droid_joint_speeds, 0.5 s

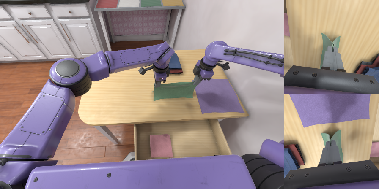R joints 125 56 41 99 -50 -82 -35, 510 -330 909, 0 1 -100, -100 -1 0, 2. L joints 95 -6 78 64 71 97 130, 505 -109 910, 0 0 -100, 100 2 0, 3. Torso joints 731. Base. Head -3 58. Camera 119 -4 1432, 53 -3 -85, -5 -100 0

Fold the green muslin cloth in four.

[-0.02, -0.13, 0.04, -0.17, 0.09, 0.00, -0.04, 0.98, 0.04, -0.05, -0.01, -0.21, 0.02, 0.04, -0.21, 0.97, 0.000, 0.000, 0.000, 0.000, 0.00, 0.00]
